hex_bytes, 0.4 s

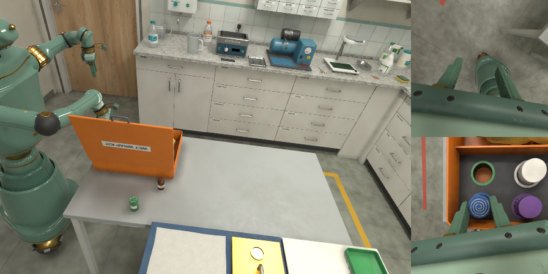R -388 865 1105, 42 90 9, 19 1 -98, 37. L -581 700 1423, 8 100 3, 27 0 -96, 61. Base. Camera 941, 7 62 79, 99 -11 0

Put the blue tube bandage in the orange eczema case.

7D57F8862800800800BEB800800800800800800729800800800
